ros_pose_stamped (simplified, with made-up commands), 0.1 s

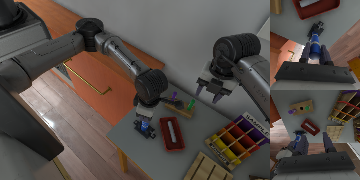R 539 -154 239, 0 0 -100, 26 -97 0, 45. L 390 -34 129, 1 0 -100, -91 -42 0, 29. Base. Camera 148 -204 650, 44 43 -79, 72 -70 2
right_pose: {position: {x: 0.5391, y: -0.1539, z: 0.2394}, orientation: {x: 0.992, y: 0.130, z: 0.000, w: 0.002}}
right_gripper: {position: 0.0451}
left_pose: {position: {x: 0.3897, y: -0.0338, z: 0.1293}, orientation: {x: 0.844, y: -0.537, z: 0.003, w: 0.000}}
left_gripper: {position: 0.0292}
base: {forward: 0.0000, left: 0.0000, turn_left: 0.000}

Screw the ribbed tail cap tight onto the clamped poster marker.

right_pose: {position: {x: 0.5391, y: -0.1540, z: 0.2395}, orientation: {x: 0.992, y: 0.130, z: 0.000, w: 0.002}}
left_pose: {position: {x: 0.3896, y: -0.0339, z: 0.1284}, orientation: {x: 0.708, y: -0.706, z: 0.004, w: -0.003}}
left_gripper: {position: 0.0210}
base: {forward: 0.0000, left: 0.0001, turn_left: 0.000}
